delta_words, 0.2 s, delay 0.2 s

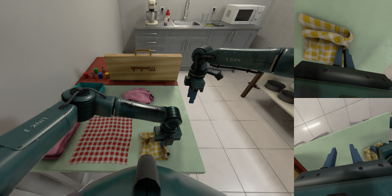R 217 385 416, 2 100 -9, -12 -8 -99, 39. L 81 536 253, -4 100 0, 100 4 8, 7. Base. Head 0 43. Camera 1350, 0 68 73, 100 0 0

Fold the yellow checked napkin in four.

R down 1 away 2 tipaway 0 L left 13 up 5 tipleft 1 B500500500
